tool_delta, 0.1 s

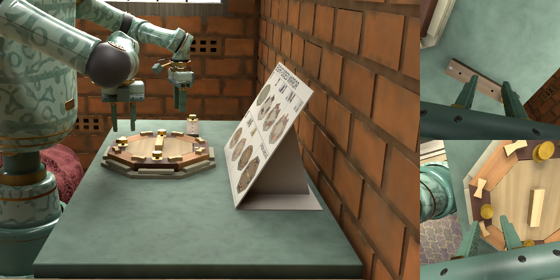R -226 368 1303, 0 100 0, 98 0 21, 36. L -91 380 1599, 0 100 0, -36 0 93, 42. Base. Camera 1284, 1 29 96, 100 -2 0

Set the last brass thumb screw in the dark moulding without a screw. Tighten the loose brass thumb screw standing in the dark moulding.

R507496500500500497500 L463533503500500482500
